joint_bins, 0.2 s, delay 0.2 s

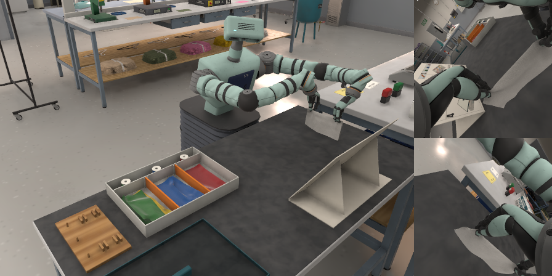R joints 103 27 -62 85 115 -75 13, 491 137 142, 1 0 -100, 5 100 0, 0, tips 11 37 105, 18 44 106, 3 46 104. L joints 95 45 -53 56 144 -104 -28, 638 129 142, 0 0 -100, 6 100 0, 0, tips 13 -36 105, 18 -45 105, 3 -41 105. Torso joints 146. Base. Camera 1323 -1231 856, -66 56 -50, 65 76 0

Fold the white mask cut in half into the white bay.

127 139 129 146 129 129 136 0 128 128 128 128 128 128 128 128 128 127 132 128 147 124 136 139 0 128 128 128 128 128 128 128 128 128 128 128 128 128
